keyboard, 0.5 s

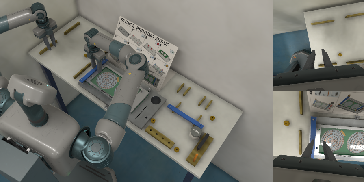R -236 1257 1024, -2 100 -2, 74 1 -68, 39. L -510 1180 1133, 0 100 0, 62 0 78, 29. Base. Camera 1339, 0 83 56, 100 0 0

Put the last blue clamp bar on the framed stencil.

R> d110 r3 s62 e18
